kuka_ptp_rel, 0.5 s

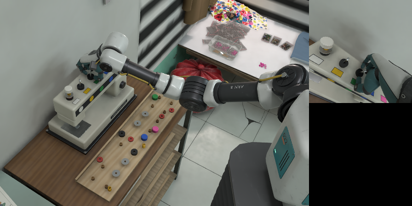R joints 44 26 63 8 -73 18, 611 -498 216, 0 0 -100, 86 -51 0, 18, tips 17 24 107, 18 69 108, 6 44 66, -10 42 59, -22 41 53. Torso joints 390. Base. Camera 439 495 1207, -5 -66 -75, -100 0 7

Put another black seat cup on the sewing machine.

PTP_REL {A1 0.37, A2 0.77, A3 4.47, A4 0.58, A5 -4.81, A6 0.21}
GRIP(17.7)
SET_index({index_x -1.0, index_y 0.8, index_z 0.0})
SET_middle({middle_x 0.0, middle_y -0.5, middle_z 4.7})
SET_ring({ring_x 0.1, ring_y -1.5, ring_z 5.6})
SET_little({little_x 0.2, little_y -1.0, little_z 3.1})
